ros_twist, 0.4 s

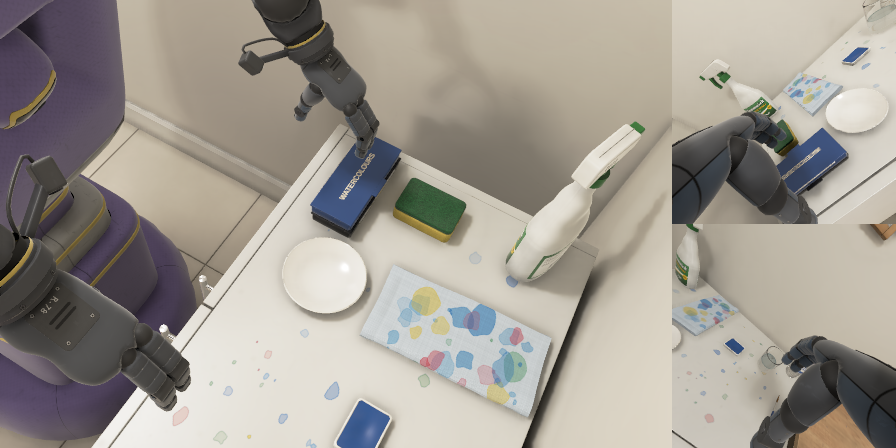R 549 -185 283, 0 0 -100, 100 0 0, 83, tips 17 -11 104, 26 92 107, 7 92 107. L 519 247 132, -1 0 -100, -100 -1 1, 83, tips 17 11 104, 26 -92 107, 7 -92 107. Camera 761 -274 809, -20 49 -85, 87 49 8

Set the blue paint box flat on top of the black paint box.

finished: true
